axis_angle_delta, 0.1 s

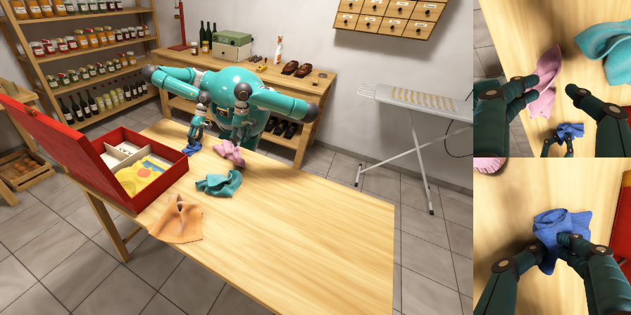R 448 8 26, 43 0 -91, 91 -1 43, 6, tips 0 -12 146, 12 12 147, -12 10 147. L 443 273 140, -1 -1 -100, 99 -17 -1, 35, tips 0 27 145, 12 -25 147, -12 -26 147. Base. Camera 1174 658 714, -68 -37 -63, -51 86 5

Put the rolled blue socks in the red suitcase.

right position: 0.1 -0.1 -0.2; rotation: -0.42 0.89 -0.15 0.2; gripper: 0.0; thumb: 0.0 1.7 -0.8; index: 0.0 -1.2 -0.4; middle: 0.0 -1.4 -0.6
left position: 0.0 0.0 0.0; gripper: 3.5; thumb: 0.0 0.0 0.0; index: 0.0 0.0 0.0; middle: 0.0 0.0 0.0
base: 0.0 0.0 0.0
